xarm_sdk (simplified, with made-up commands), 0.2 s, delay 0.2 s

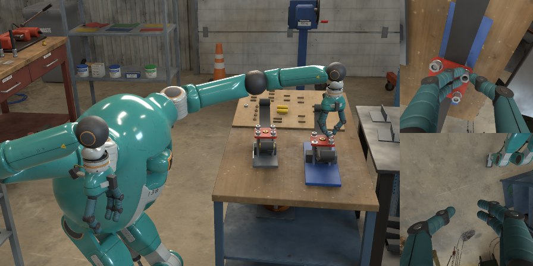R 267 -460 233, 0 0 -100, 0 100 0, 40, tips 0 -29 145, 12 28 146, -12 28 146. L 623 482 128, -1 1 -100, 85 53 0, 8, tips 0 13 145, 12 -11 146, -12 -14 146. Base. Camera 896 -1214 886, -40 82 -41, 91 42 -4
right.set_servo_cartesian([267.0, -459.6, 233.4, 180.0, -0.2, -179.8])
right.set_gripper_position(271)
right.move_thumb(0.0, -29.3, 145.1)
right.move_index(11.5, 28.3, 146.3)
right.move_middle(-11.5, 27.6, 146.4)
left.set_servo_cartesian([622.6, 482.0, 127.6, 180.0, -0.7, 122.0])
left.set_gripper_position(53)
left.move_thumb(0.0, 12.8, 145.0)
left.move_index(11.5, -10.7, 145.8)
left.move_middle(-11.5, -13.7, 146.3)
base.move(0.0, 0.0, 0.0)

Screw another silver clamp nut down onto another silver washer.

right.set_servo_cartesian([266.7, -459.9, 233.3, 179.9, -0.2, -179.8])
right.set_gripper_position(275)
right.move_index(11.5, 28.4, 146.2)
right.move_middle(-11.5, 27.3, 146.5)
left.set_servo_cartesian([622.8, 478.9, 128.6, 180.5, -0.4, 73.4])
left.set_gripper_position(0)
left.move_thumb(0.0, -1.1, 138.8)
left.move_index(11.5, -2.0, 142.1)
left.move_middle(-11.5, -3.3, 142.7)
base.move(-0.1, 0.0, 0.0)
